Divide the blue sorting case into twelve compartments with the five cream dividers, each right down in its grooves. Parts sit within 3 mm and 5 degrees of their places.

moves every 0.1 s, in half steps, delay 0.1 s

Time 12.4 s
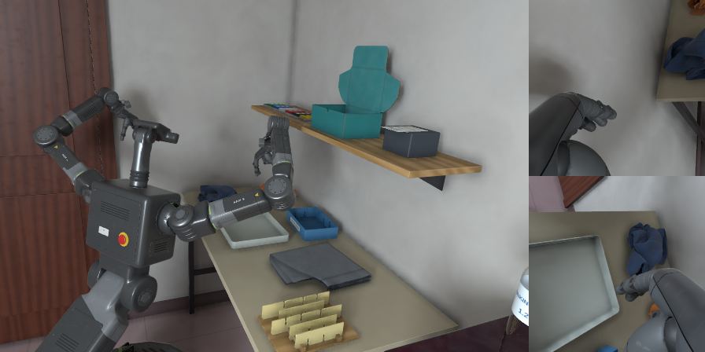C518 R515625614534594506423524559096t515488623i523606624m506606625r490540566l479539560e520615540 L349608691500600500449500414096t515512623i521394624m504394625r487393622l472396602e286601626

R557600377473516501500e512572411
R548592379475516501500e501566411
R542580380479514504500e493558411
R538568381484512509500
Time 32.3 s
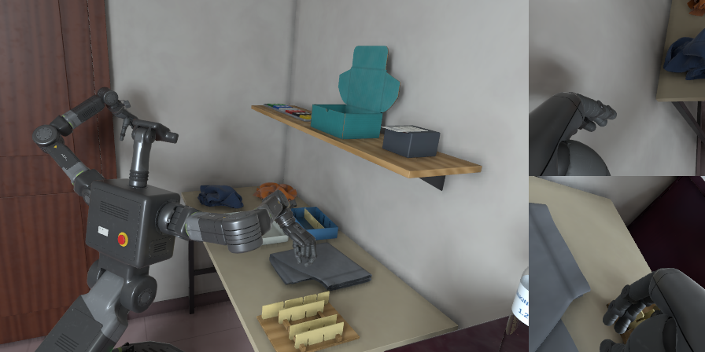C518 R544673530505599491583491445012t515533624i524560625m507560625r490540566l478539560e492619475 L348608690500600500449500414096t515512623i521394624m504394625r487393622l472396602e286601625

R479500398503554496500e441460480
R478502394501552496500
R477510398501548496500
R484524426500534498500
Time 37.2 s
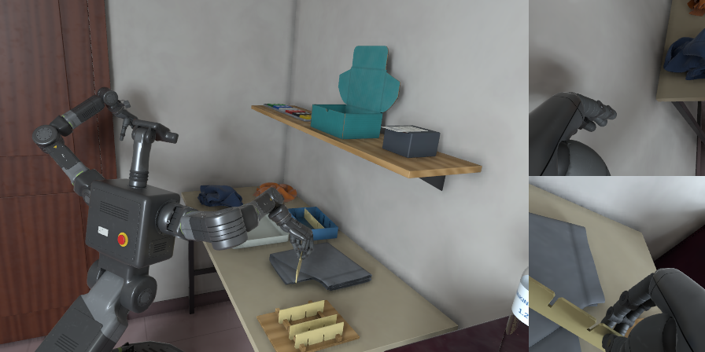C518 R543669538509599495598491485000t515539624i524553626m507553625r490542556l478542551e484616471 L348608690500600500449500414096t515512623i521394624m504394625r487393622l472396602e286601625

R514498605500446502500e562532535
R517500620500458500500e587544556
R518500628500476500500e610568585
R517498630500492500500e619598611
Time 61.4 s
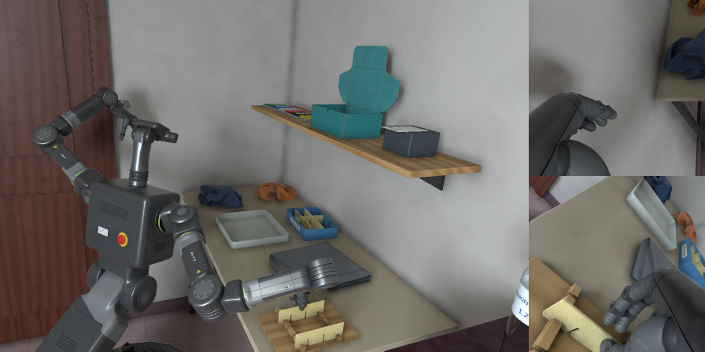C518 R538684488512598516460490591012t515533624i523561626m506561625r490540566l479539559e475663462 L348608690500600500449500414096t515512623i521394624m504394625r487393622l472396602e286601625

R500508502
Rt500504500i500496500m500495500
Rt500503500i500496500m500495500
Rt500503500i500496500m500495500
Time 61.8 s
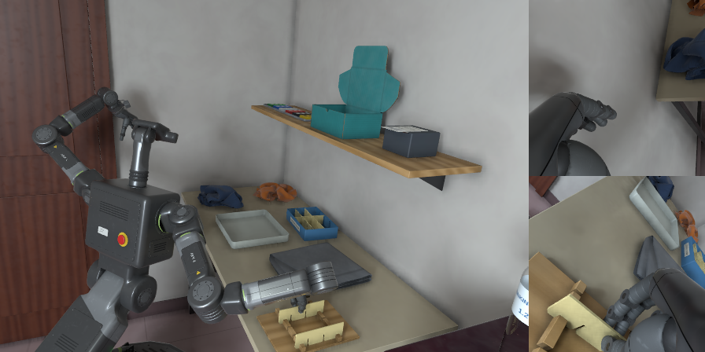C518 R538686488512598516460490591002t515537624i523554625m506555625r490540566l479539559e474664463 L348608690500600500449500414096t515512623i521394624m504394625r487393622l472396602e286601625

Rt500501500i500499500m500500499
Rt501506498i499499499m500499499r500501499l500500499
R502488502t501509497i499498498m500498498r500500497l501500497
R502474502t501508497i499497498
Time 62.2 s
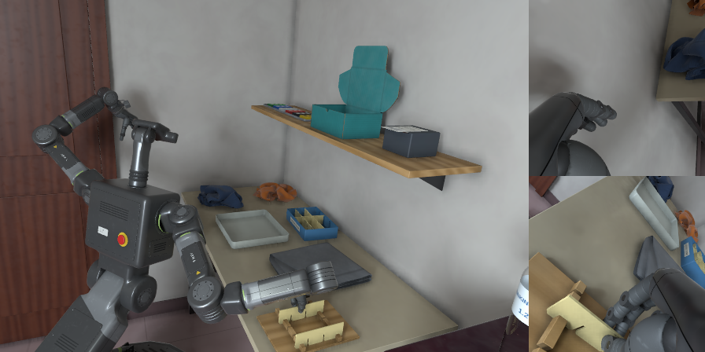C518 R538686488512598516460490591000t515538624i523553625m506554625r490540565l478539559e474664463 L348608690500600500449500414096t515512623i521394624m504394625r487393622l472396602e286601625

R500454502i499495498m499496498r500500497l501501497
R500440502r500500497l501501497e509470498
R500438502r500500497e511462496
R499446504r500500497l500500498e505460495
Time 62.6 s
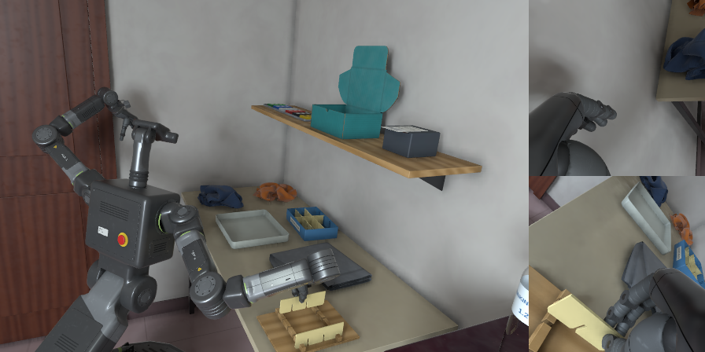C518 R538676488512598516460490591000t515539624i523553625m506553625r490540561l479540555e476660462 L348608690500600500449500414096t515512623i521394624m504394625r487393622l472396602e286601626

R501464504e503470496
Rt501508498r500501497l500500498
hold
hold
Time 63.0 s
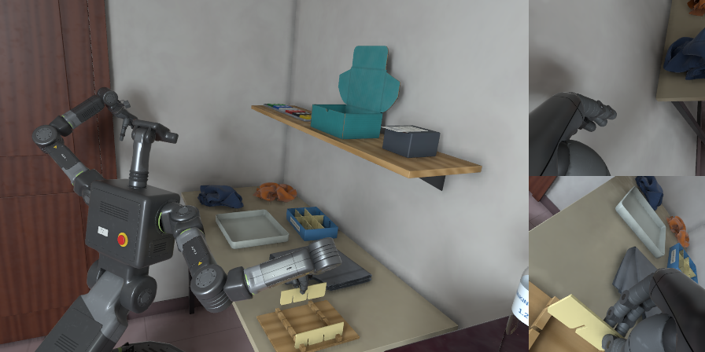C518 R538670488512598516460490591000t515539624i523553625m506553625r490541558l479540552e477654462 L348608690500600500449500414096t515512623i521394624m504394625r487393622l472396602e286601626

Rr499501499l500501499
hold
R498498502
R498498500m500497499r500502499l500501499
hold
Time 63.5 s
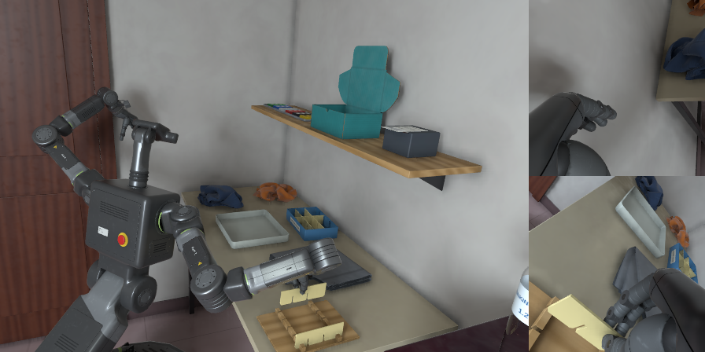C518 R538670488512598516460490591000t515539624i523553625m506553625r490542557l478541551e477655462 L348608690500600500449500414096t515512623i521394624m504394625r487393622l472396602e286601625

hold
hold
R506498532
R512498565e518520512
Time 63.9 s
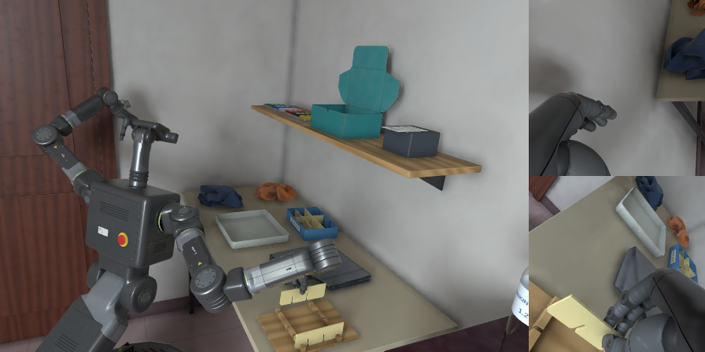C518 R538670488512598516460490591000t515539624i523553625m506554625r490543556l478542550e476655462 L348608690500600500449500414096t515512623i521394624m504394625r487393622l472396602e286601626

R518496595500502498500e531526518
R521492612
R521494620500502498500e546518527
R521496622500502498500e549516532 Le500504500
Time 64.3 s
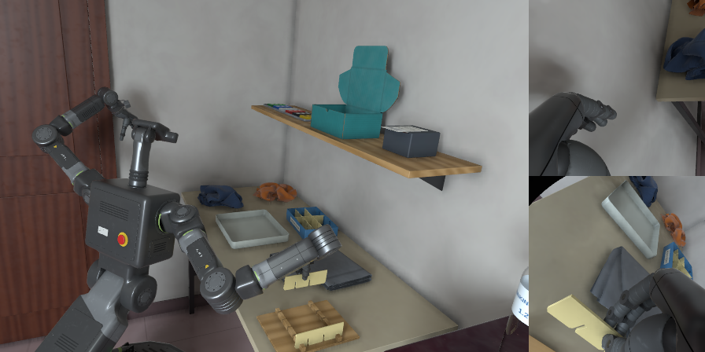C518 R542669509513598516461490591000t515539624i523553625m506554625r490543556l478542550e482658465 L348608690500600500449500414096t515512623i521394624m504394625r487393622l472396602e286601625

R524498625500504498500
R523498623503504496500e550502536
R521498622503504496500e553498541
R523498623e553484541
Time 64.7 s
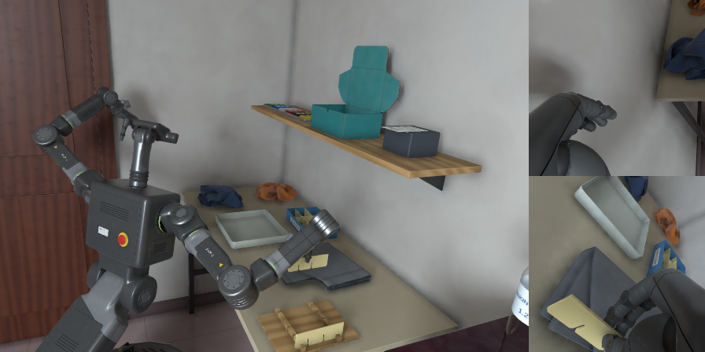C518 R547669535515598516463490592000t515539624i523553625m506554625r490543556l478542550e493660472 L348608690500600500449500414096t515512623i521394624m504394625r487393622l472396602e286601626

R523500623501504496500e552482545
R523500623501504496500
R522496625501504496500
R523498623501504496500
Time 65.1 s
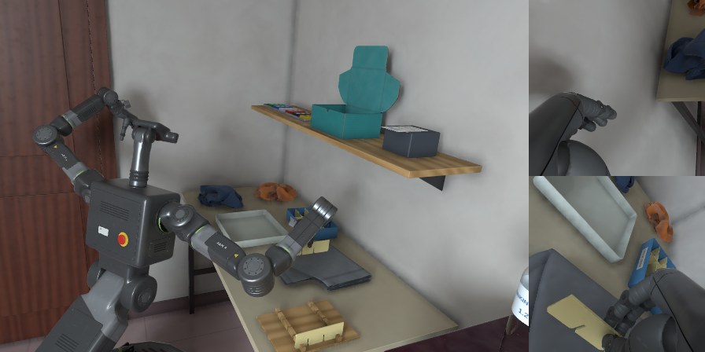C518 R551669561517597516465491593000t515539624i523553625m506554625r490543556l478542550e504656482 L348608690500600500449500414096t515512623i521394624m504394625r487393622l472396602e286601625

R523498623503504496500
R523500623503504496500
R523500621501504496500
R523500621501504496500
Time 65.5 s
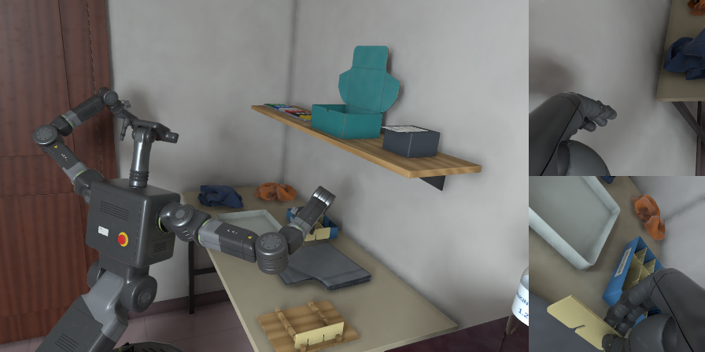C518 R556669587519597515467491594000t515539624i523553625m506554625r490543556l478542550e515646495 L348608690500600500449500414096t515512623i521394624m504394625r487393622l472396602e286601626

R523500623501504496500t500508497i499496499
R523500623501504496500
R523500621
R523500621503502496500
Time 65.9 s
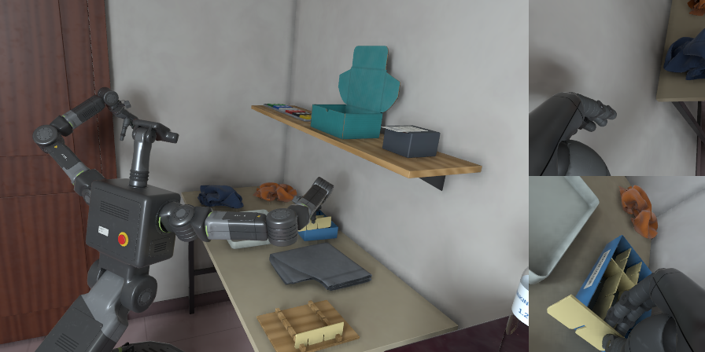C518 R561669613521597515469492595000t515539624i523553625m506554625r490543556l478542550e522634515 L348608691500600500449500414096t515512623i521394624m504394625r487393622l472396602e286601626

R522502614503504496500
R520504604
R515512578
R508518551
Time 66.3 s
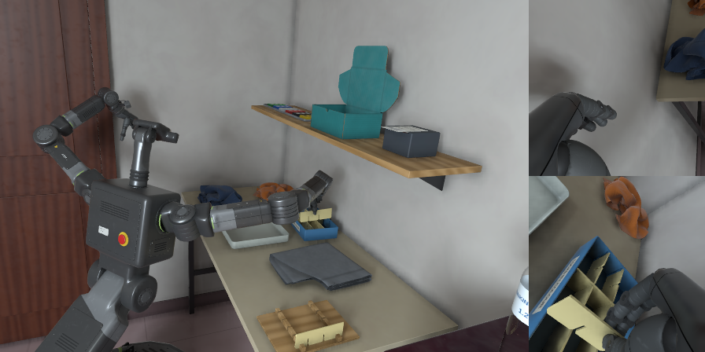C518 R565670637522596515471492595000t515539624i523553625m506554625r490543556l478542550e524628540 L348609691500600500449500414096t515512623i521394624m504394625r487393622l472396602e286601626

R506512522
hold
R500498498
hold
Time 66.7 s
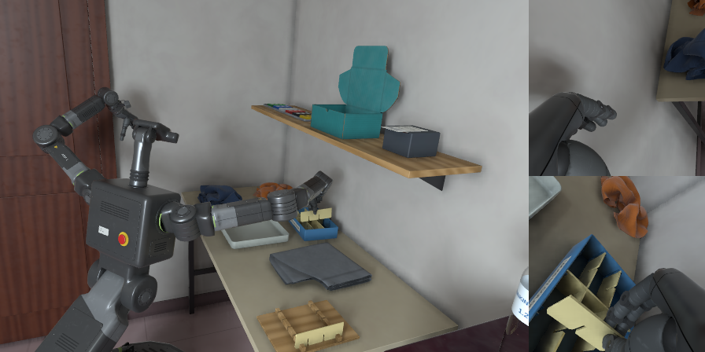C518 R567673642523596515471492595000t515539624i523553625m506554625r490543556l478542550e524629547 L348608691500600500449500414096t515512623i521394624m504394625r487393622l472396602e286601625

hold
hold
R498496498
R499496496
hold
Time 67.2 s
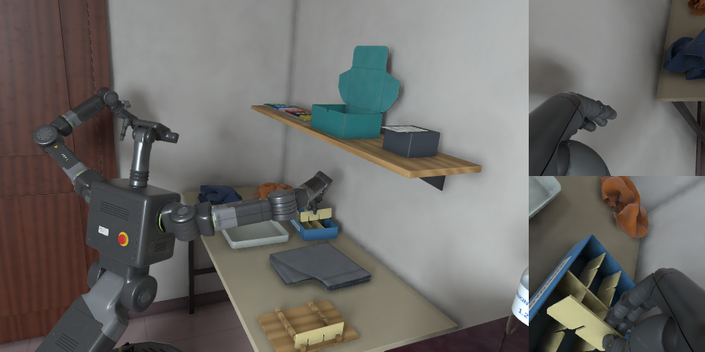C518 R566673642523596515471492595000t515539624i523553625m506554625r490543556l478542550e524629547 L348609691500600500449500414096t515512623i521394624m504394625r487393622l472396602e286601625

hold
hold
R498502498502502502500
R498506498504502503500
R498508498
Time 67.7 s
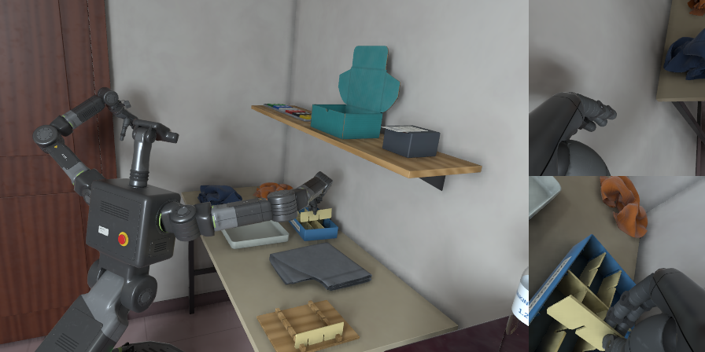C518 R566673641522596516472491596000t515539624i523553625m506554625r490543556l478542550e524629547 L348609691500600500449500414096t515512623i521394624m504394625r487393622l472396602e286601625

R498510498
R496510497
R495510497e499496496
R498510498498500508500e497492514
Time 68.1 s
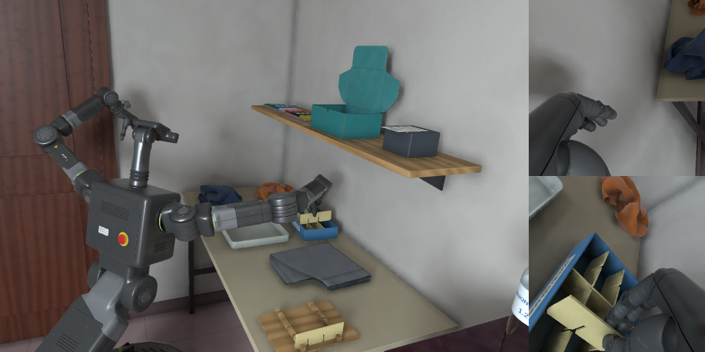C518 R566676641522596516472490596000t515539624i523553625m506554625r490543556l478542550e524630546 L348608691500600500449500414096t515512623i521394624m504394625r487393622l472396602e286601625

R504508501498500512500
R506506501496500509500
R502500500
hold
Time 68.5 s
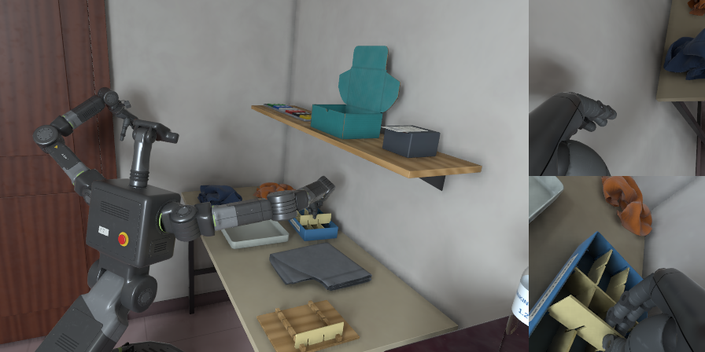C518 R567678642516598514473490596000t515539624i523553625m506554625r490543556l478542550e524630549 L348609691500600500449500414096t515512623i521394624m504394625r487393622l472396602e286601625

hold
hold
R498518498502500500500t501509497i499495498m500496498
R500536500t501512495i499493497m500494497
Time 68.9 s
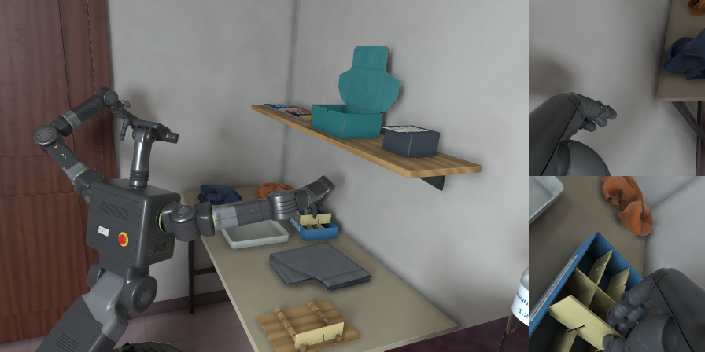C518 R566678641516598515473490596000t515539624i523553625m506554625r490543556l478542550e523630550 L348608691500600500449500414096t515512623i521394624m504394625r487393622l472396602e286601625

R500540498t501513495
R500532500t501510497i499495498m500496498
R498522498t500503499i499499499m500499499
R498512498t500499500i500501500m500501500
